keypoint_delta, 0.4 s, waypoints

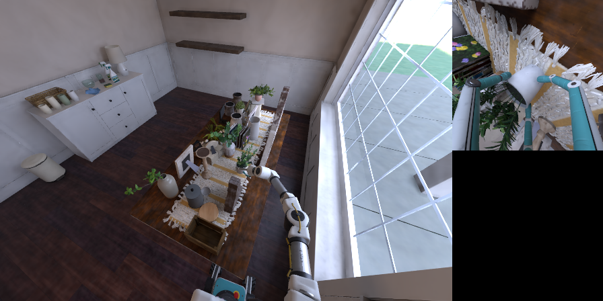R 133 1027 749, -35 70 62, -58 35 -73, 75, tips 0 -49 203, 27 16 200, -44 28 203. Base. Camera 1863, 0 73 68, 100 0 0

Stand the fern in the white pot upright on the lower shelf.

R504425474496509485516494518t500513499i492494498m512487499 B500500500
